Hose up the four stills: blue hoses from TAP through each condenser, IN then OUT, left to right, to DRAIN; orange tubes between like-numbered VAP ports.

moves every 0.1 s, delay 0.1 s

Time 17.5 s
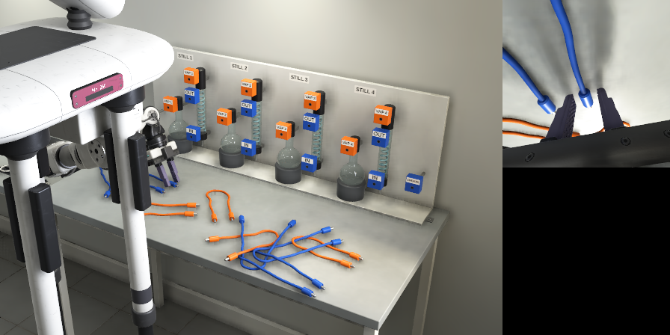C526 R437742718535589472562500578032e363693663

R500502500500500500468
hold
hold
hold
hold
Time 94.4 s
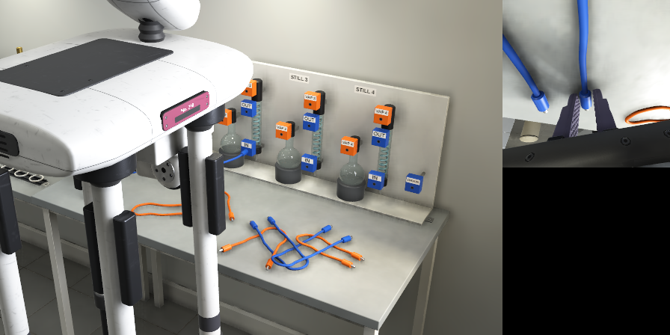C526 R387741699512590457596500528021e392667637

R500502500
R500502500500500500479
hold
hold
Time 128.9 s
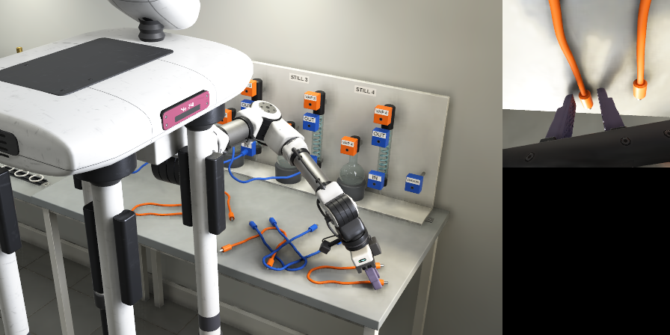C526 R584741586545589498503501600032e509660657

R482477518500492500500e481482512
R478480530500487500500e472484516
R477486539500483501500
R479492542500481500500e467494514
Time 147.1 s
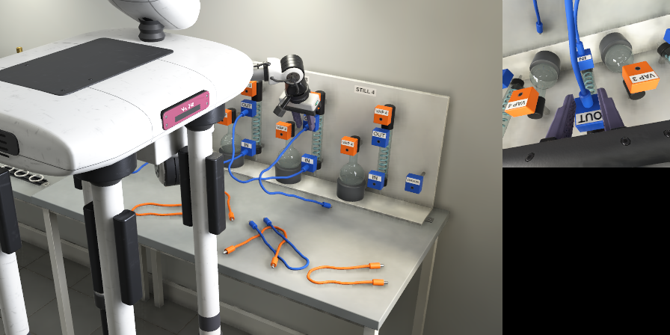C526 R543681701524589538414501551032e441638667

R512495459496504508500e522484501
R520510458495505511500e535488503
R524525464494506513500e544498505
R523536474494507514500e545508505
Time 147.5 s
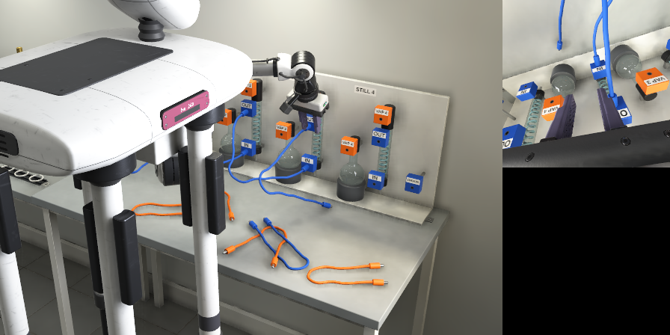C526 R548679685516593532418495556032e449632667

R520543486495507514500e544512503
R516548498496507513500
R512548507497506512500
R509548511497505510500
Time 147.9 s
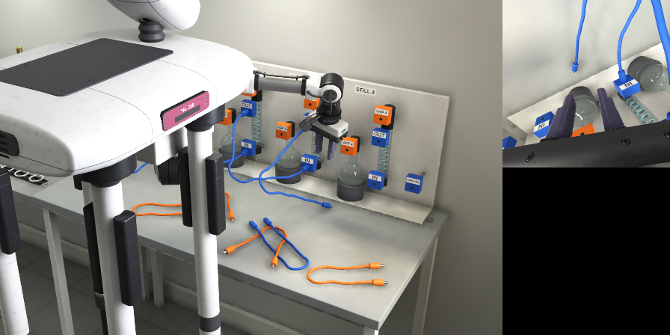C526 R557697678499597524426483565032e468638669

R506547510498503507500e520523500
R504546507499502505500e516519499
R502541505500502503500
R501535502
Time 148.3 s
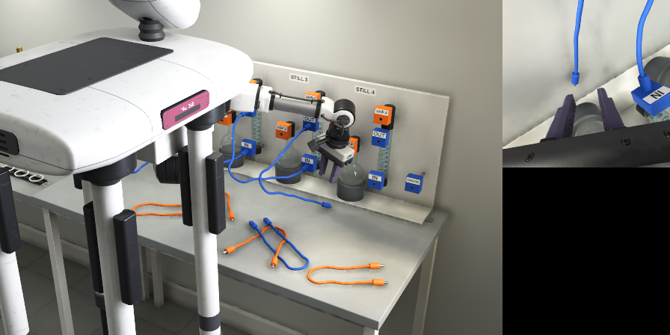C526 R560718682488597521432477570032e478648669

R500523501
hold
R500501500
hold
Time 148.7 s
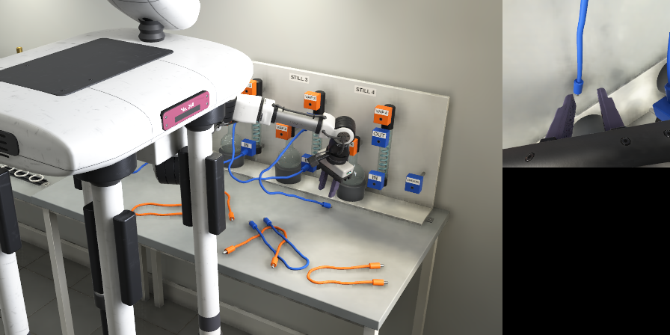C526 R560728683487597521433476570032e480654669

hold
R500503499499505499500
R500507499497510497500
R500511499496513496500
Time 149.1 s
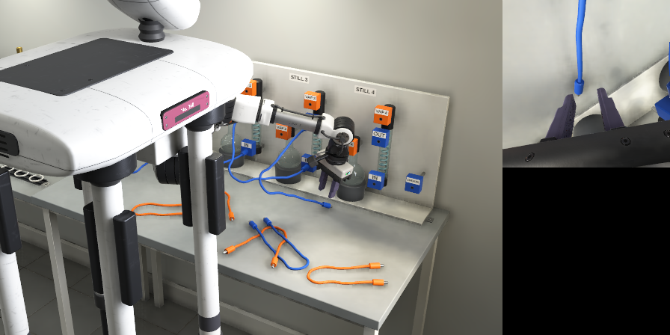C526 R560729682489597520437478574032e479654669

R500514499495516496500e488507502
R499519499495516497500
R499521499496514497500
R500518500497509498500
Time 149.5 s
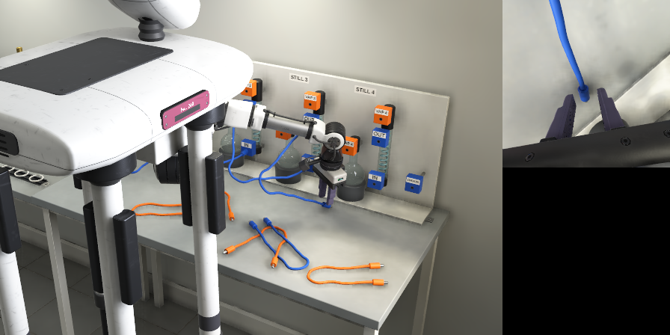C526 R560736682499599515454486588032e474658670

R500513500
R500507500
hold
hold
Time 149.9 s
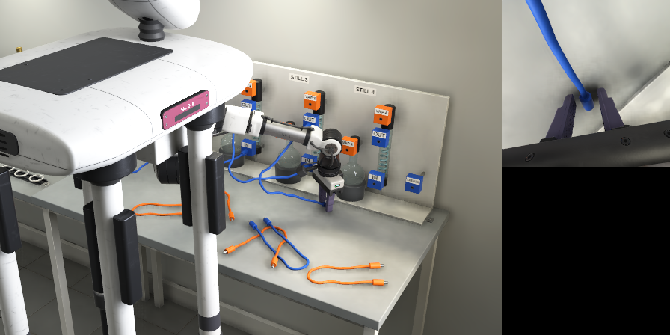C526 R560741682501599513458488590032e472662670

R500500500500500500468
hold
hold
hold
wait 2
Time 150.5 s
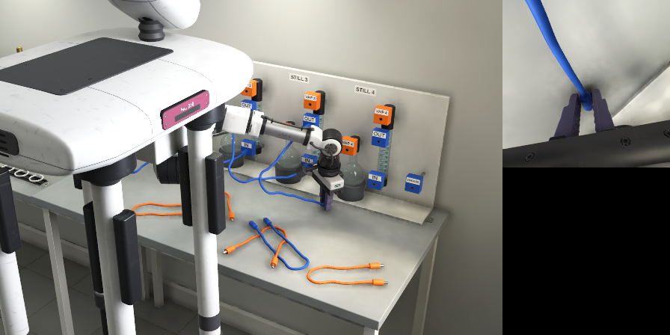C526 R560741682501599513458488590015e472662670

hold
hold
R501488499500499499500
R504477496500498498500
R510473489501493494500e499487501
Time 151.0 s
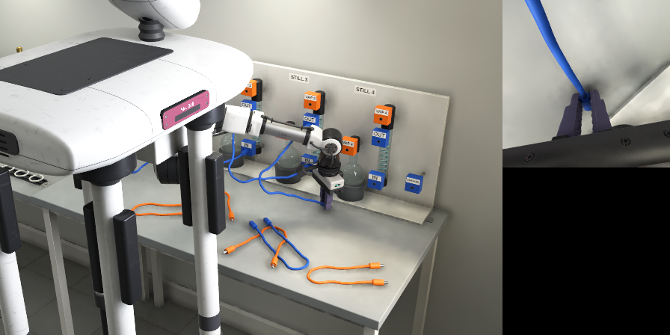C526 R560739682501599513458489590014e472661670

R517475482503489490500e499487501
R521480479504487489500
R522485477503486489500
R523486478504485488500
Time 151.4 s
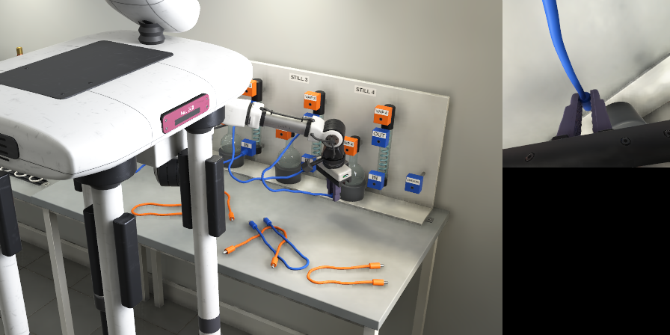C526 R567729675511598518444491583014e472657670

R523488478506485488500
R523488478506485489500
R523489479507486489500
R526490486507486490500e526497494
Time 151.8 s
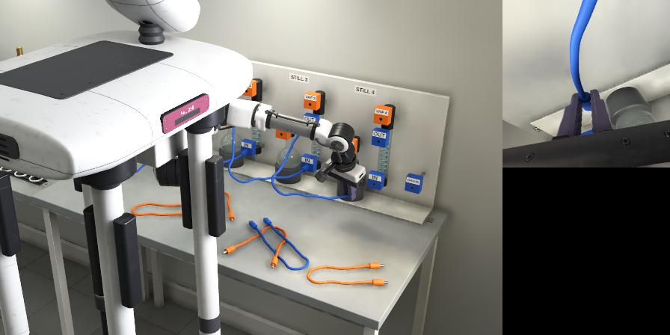C526 R577723666522593529426497568014e477657669

R530491495507486491500e531498492
R527495507505490494500e525499493
R519501515503496497500e513503496
R510499513e506501498
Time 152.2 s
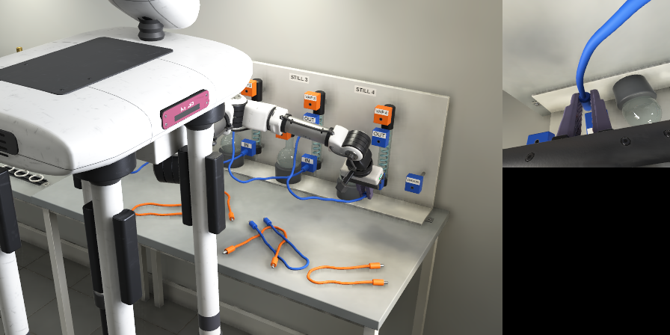C526 R588720663526587542415500552014e488657666

Re500499500
R500500500500499499500
hold
R500500500500500500500
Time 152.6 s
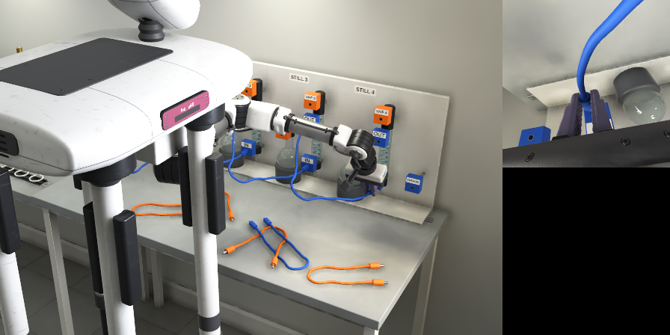C526 R591720666527586543414501551014e490657666

R500500501
R500500505
R500500510500500501500
R500500511
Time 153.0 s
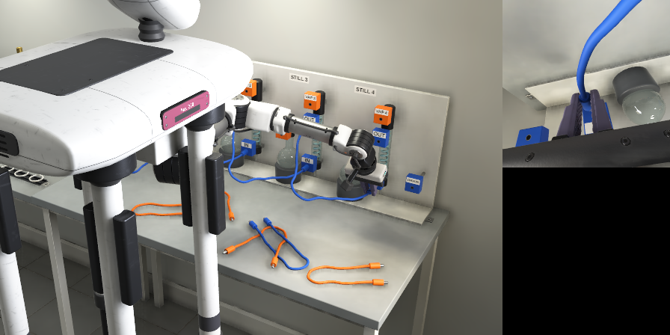C526 R591720668527586543414501552014e489657666

R501500508
R502500506
R503500504
R503500504
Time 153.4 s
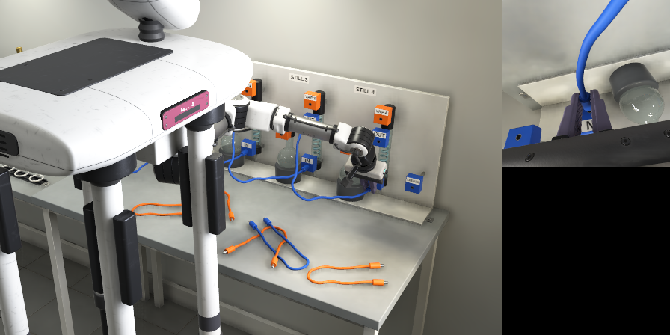C526 R591720671527586543414501552014e489657666

R503500505
R503500506
R504500507
hold
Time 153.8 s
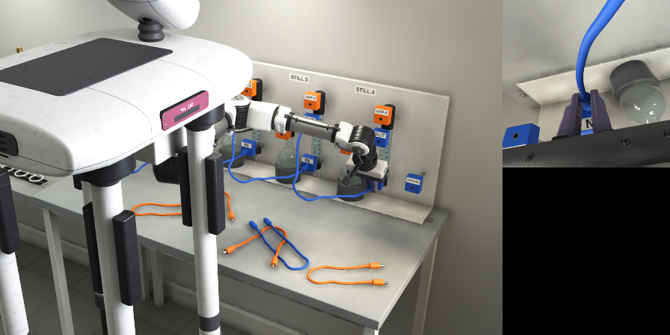C526 R592720673526586543414500552014e490657666

hold
hold
R504500506
R505501509
R507501512503500502500
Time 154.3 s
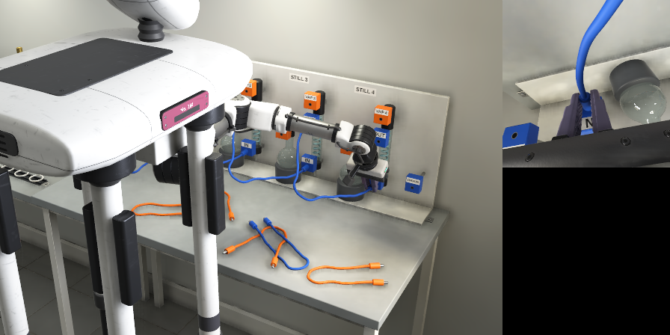C526 R593720673526587543414500551014e490657666

R508501515504500504500e513492496
R509501515501500496500e500498500
R508501512497500489500
R507501511498500493500
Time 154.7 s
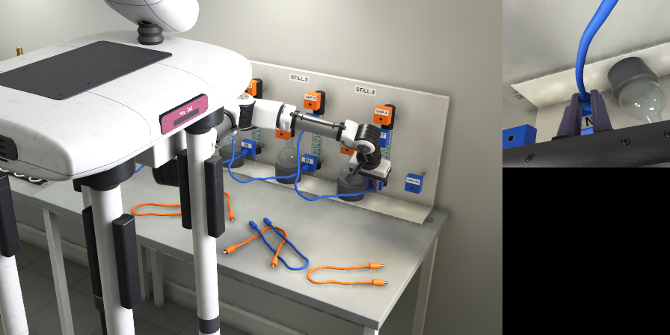C526 R593720674523587543414498551014e492656665

R506501512503500500500
hold
R506500512503500500500
hold
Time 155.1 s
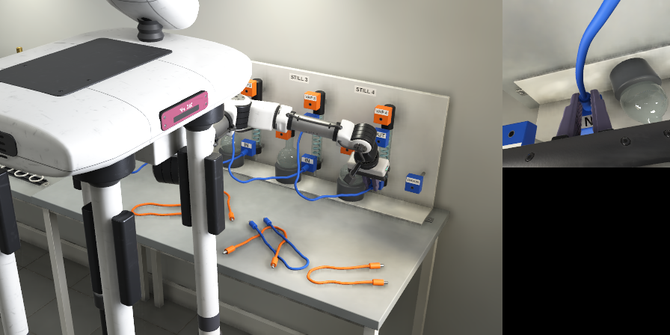C526 R593720674526587542414501551014e491657666

hold
R507501514506500505500
R508501515508500510500
R508501515504500501500
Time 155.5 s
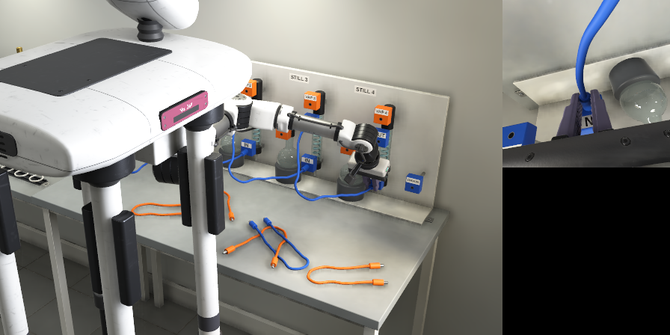C526 R593720674522587544414496551014e493656665

R509501515497500489500
R509501514493500483500e474511509
R509500514494500483500e475510508
R508501515501500494500
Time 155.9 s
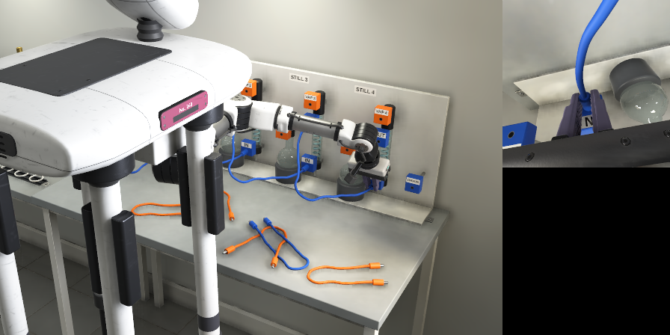C526 R594720674527588540414504551014e490658666

R508501515507500505500
R508500515507500506500
hold
hold
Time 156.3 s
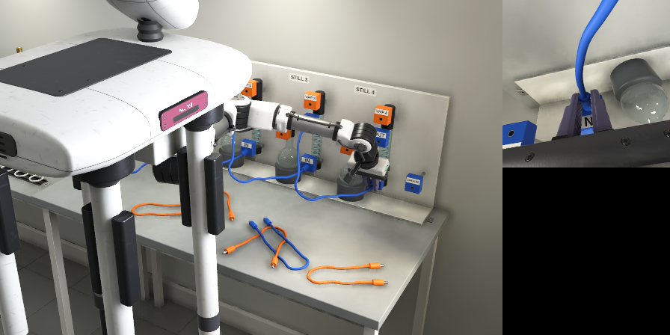C526 R593720674525588541414501551014e491657666

R504500507503500498500
R500500501
R499500500
R499500500
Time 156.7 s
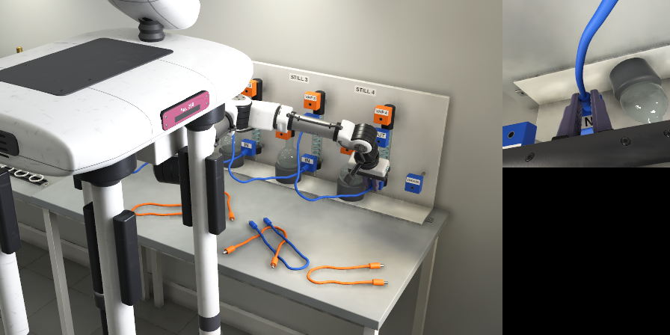C526 R593720674526587542414501551014e490657666

hold
hold
R499500500501500500518
hold
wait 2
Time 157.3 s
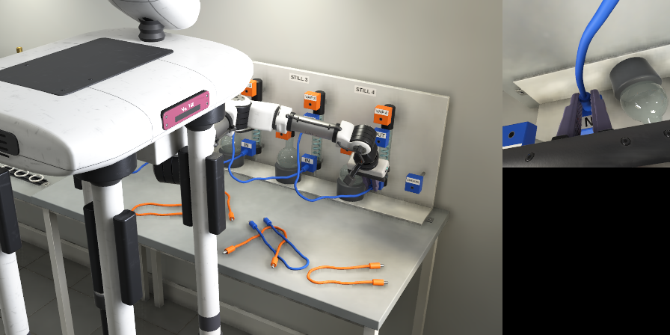C526 R593720674527586543414501551014e490657666

hold
hold
hold
R497493495
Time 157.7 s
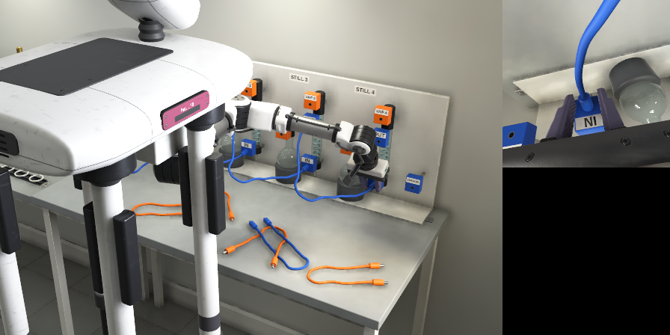C526 R593720674526586543414501551032e490657666

R492483488e495488502
R483474483500498500500
R473469481499495500500
R463468482499491500500e479480505
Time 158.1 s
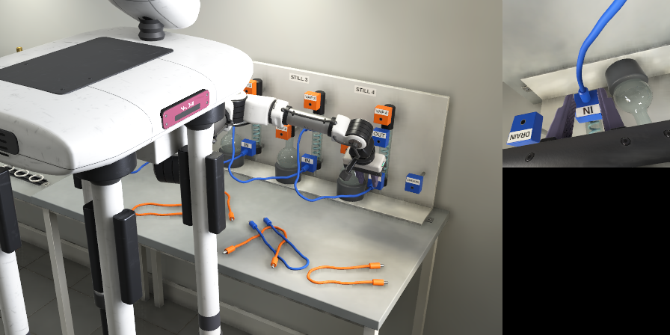C526 R588712669526586544413501550032e487653667

R457469485499489501500e475479505
R454470487499488501500e474482504
R453470487499487501500e474483503
R451472487499486501500e473483502
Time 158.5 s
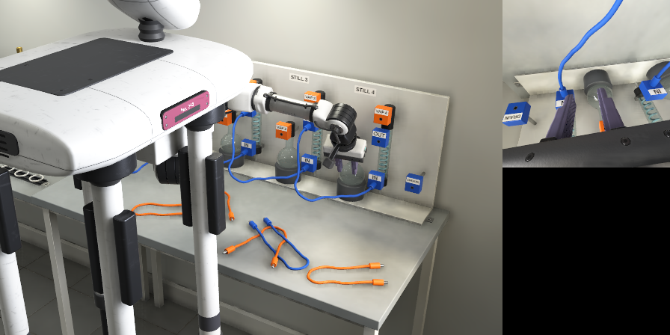C526 R569698662518587546406501535032e477645669

R451474487499486501500e472483501
R448481489498486501500e467475498
R445491490498484501500e466475496
R445506493499483501500e465489498
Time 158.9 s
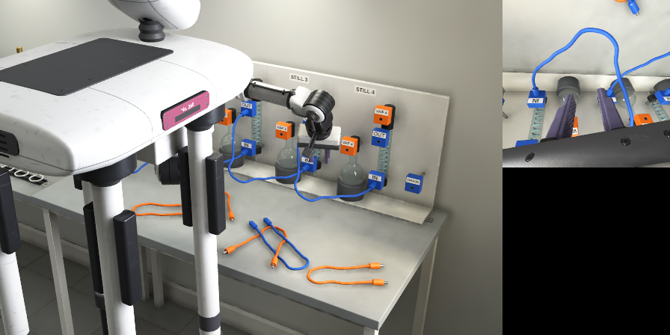C526 R547689656508588547401501515032e464637669

R449521497499484500500e466491496
R454533500498485500500e469493495
R458539502498486501500e474505498
R461542503498487501500e476517500
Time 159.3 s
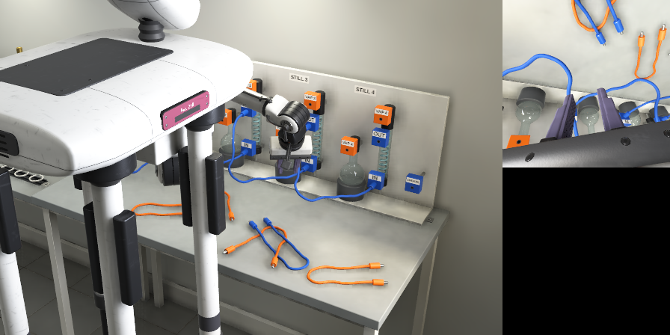C526 R526699655497589546400501492032e450632667

R463544503499488500500e475521500
R463544503499488500500e477522498
R464542503499488500500e476522497
R473539502499490500500e483522498
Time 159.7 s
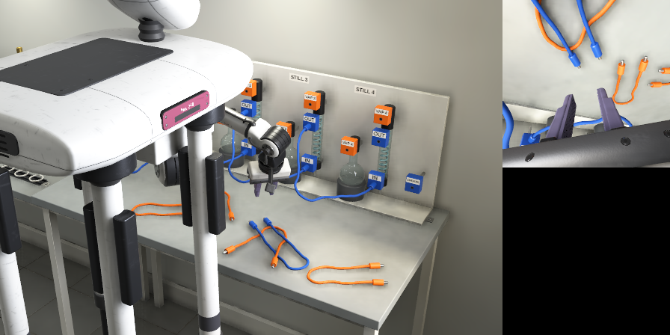C526 R510718656488589544404500473032e439640667

R484534501499494500500e493520499
R493521500e499512500
R498508500
hold
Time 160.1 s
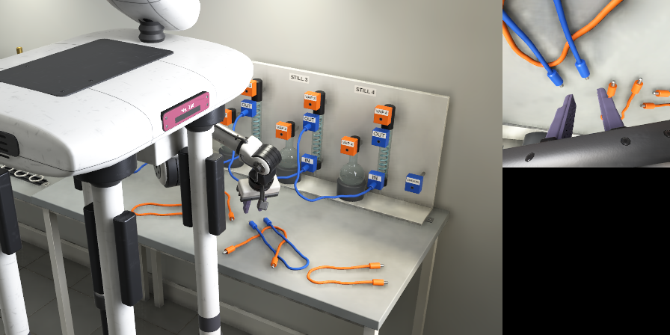C526 R503730657485590542406500466032e434648666

hold
R501505496499497499500
R502511492497494498500
R502515491497494499500
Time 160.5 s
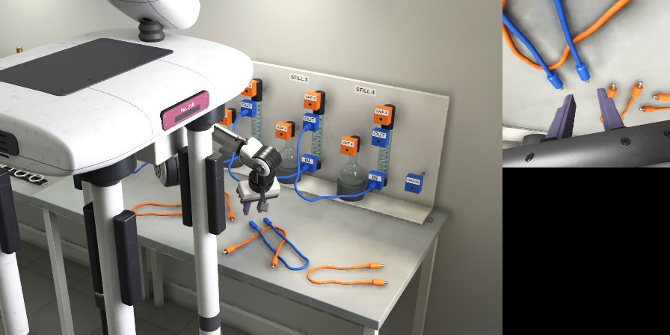C526 R504732656485590540407501463032e434649666

R501517493498495499500
R501516496
R501514499e504506501
R500512500
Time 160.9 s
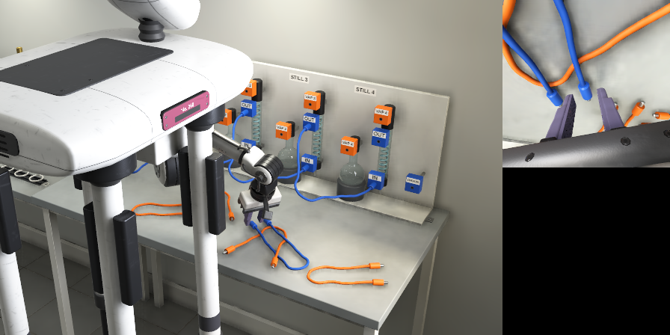C526 R504739653484592537409501458032e436656667

R500509500
R500505500
hold
hold
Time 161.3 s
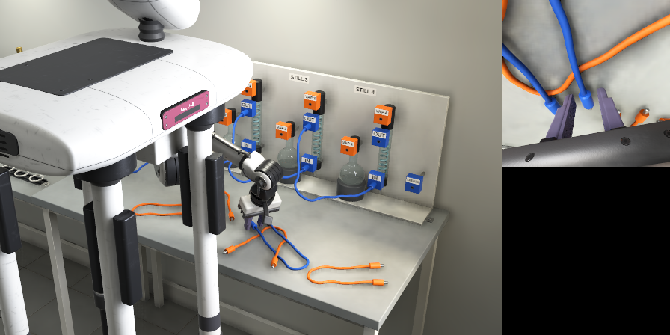C526 R504742653484591537409501458032e437658667

R500500500500500500468
hold
hold
hold
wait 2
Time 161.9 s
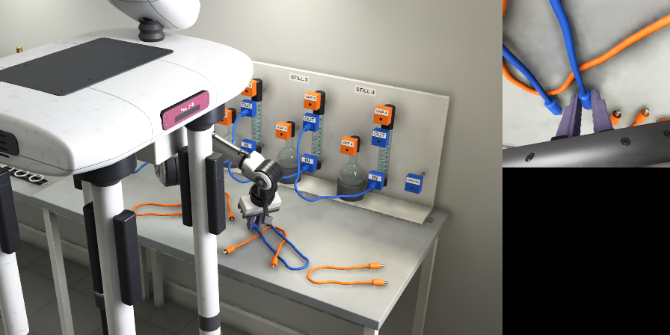C526 R504742653484591537409501458015e437658667

hold
hold
R500487500497500499500
R500472500495500498500
R500460500493500497500e477476493
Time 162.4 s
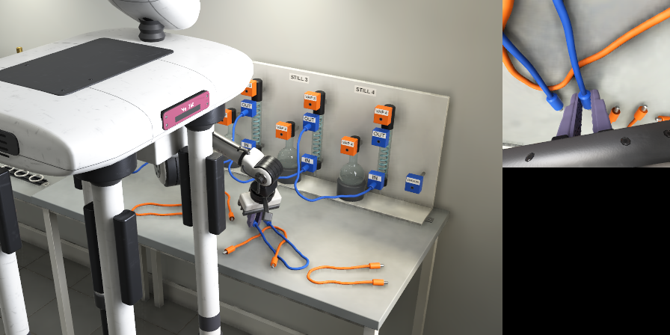C526 R504738653485593534409501458014e436657667

R500454500491500496500e475474490
R500451501490500496500e474477488
R501450501490500496500e477480488
R501450501491500496500
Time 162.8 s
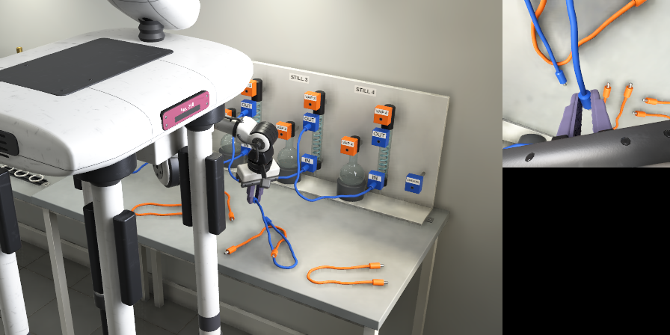C526 R504718653491597522409501458014e425647663

R500450501491500496500
R500451501490500496500
R501451501490500496500
R501450501491500496500e492487493
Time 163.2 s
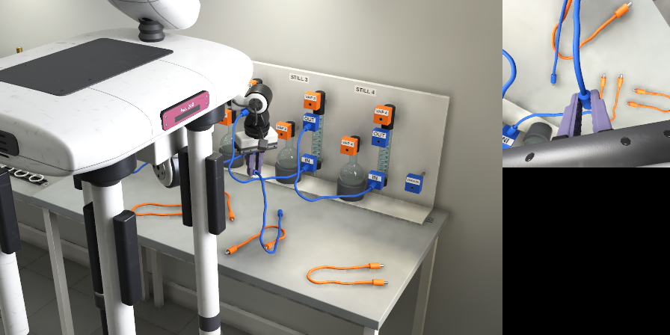C526 R505696654497600509409501458014e417640658

R501450501491500496500
R503450500492501497500
R505450499494502497500
R506451498496503498500e507472496
